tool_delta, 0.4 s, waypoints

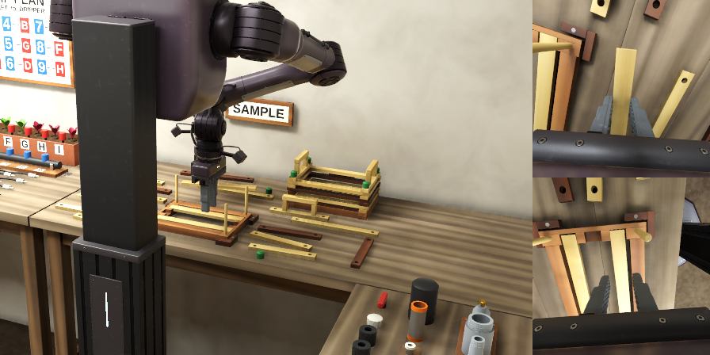R -123 656 1641, 0 100 0, -34 0 -94, 31. L -149 671 1866, 0 100 0, 13 0 99, 23. Base. Camera 1535, 1 33 94, 100 -4 0

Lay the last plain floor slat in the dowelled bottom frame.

R582515443500500498509 L537425431500500513477 B500500500
